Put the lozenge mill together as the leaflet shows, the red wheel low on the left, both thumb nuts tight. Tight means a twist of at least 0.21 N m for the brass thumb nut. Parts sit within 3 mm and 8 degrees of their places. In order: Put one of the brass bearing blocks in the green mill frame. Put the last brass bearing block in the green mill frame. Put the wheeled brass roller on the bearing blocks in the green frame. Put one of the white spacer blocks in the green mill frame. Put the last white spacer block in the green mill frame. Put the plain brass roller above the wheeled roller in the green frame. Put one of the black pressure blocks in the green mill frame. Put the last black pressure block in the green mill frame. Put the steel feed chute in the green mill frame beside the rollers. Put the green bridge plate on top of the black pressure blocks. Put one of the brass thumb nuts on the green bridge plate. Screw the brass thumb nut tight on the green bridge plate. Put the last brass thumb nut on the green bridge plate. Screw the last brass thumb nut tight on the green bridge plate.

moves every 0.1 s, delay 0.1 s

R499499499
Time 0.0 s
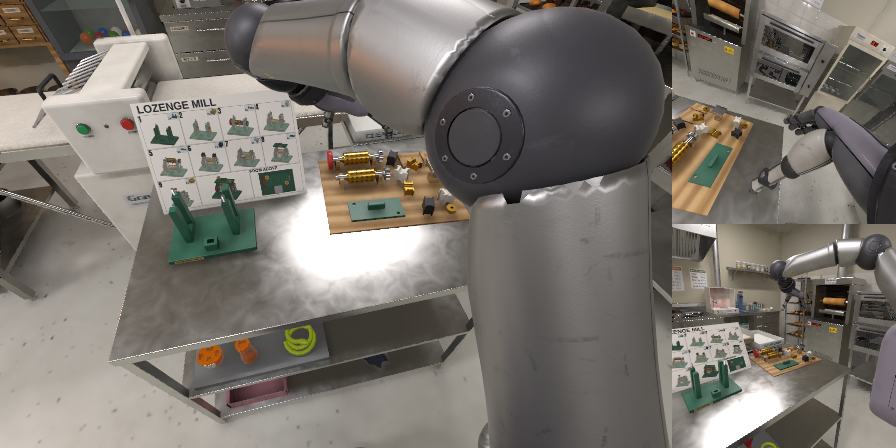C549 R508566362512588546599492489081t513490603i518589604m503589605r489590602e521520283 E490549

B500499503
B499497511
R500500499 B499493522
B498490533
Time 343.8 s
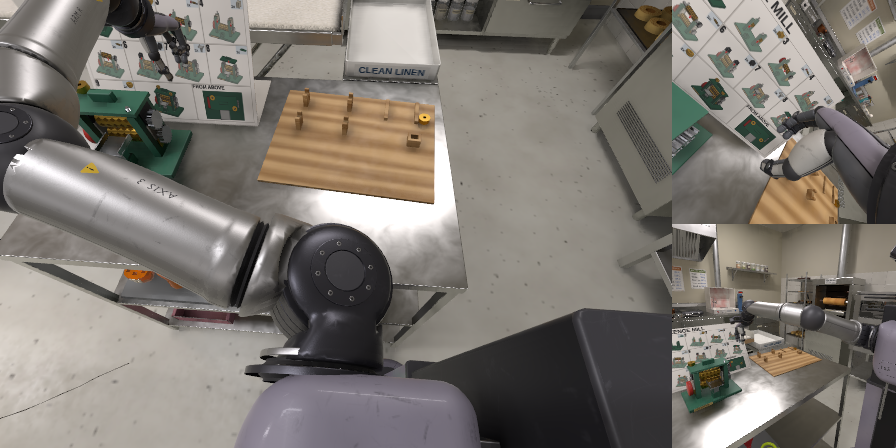C560 R421590391501600500517500599042t512512604i520567606m505567605r491534555e434550294 E414560

hold
R514499500i500499500m500499500
R527500502500501500500
R544502505500503500500
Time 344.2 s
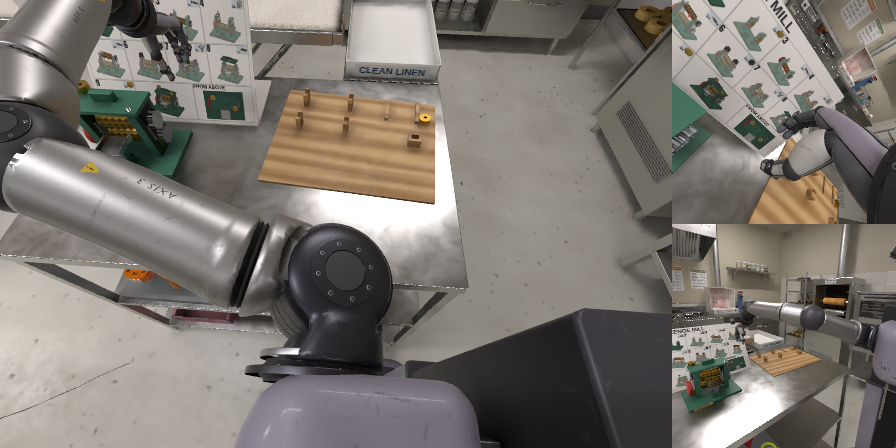C560 R423590391501600500517500599042t512512604i520566606m505566605r491534555e434550294 E414560

R558503507500503500500e507487505
R567504508500504500500
R571505508500504500500
R571506508500504500500
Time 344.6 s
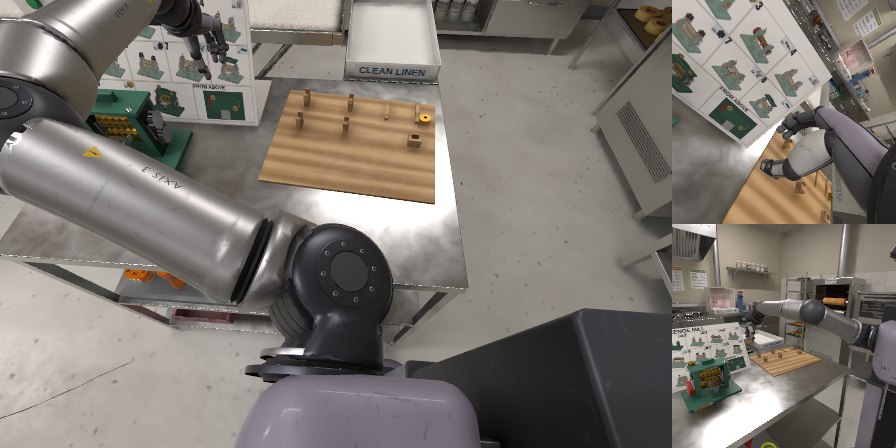C560 R442592394500600500521500598041t512512604i520566606m505566605r491534555e436545295 E414560

R571508507500504500500e519481520
R571509508e521483523
R572510508500504499500
R571510508500504500500
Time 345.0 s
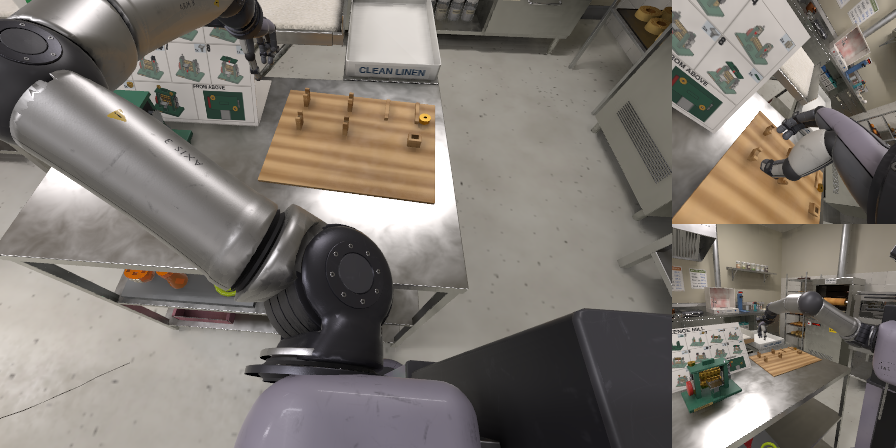C560 R466594397500600500524500597041t512512604i520566606m505566605r491534555e442538301 E414560

R571511508500504500500
R571512508501504500500e536487531
R571514508501504500500e538491532
R570515507500504500500
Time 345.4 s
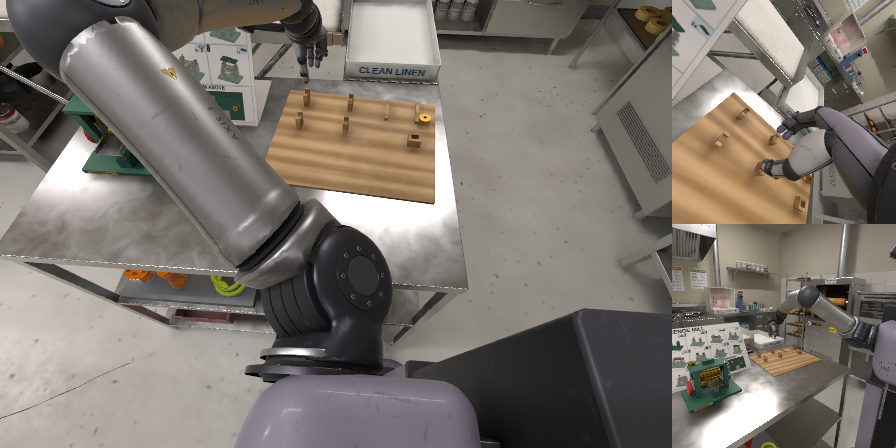C560 R489598400500600500529500596041t512512604i520566606m505566605r491534555e452533311 E414560

R569516508500504500500
R569517508500504500500
R569519508501504500500
R568521508501504499500e545511530
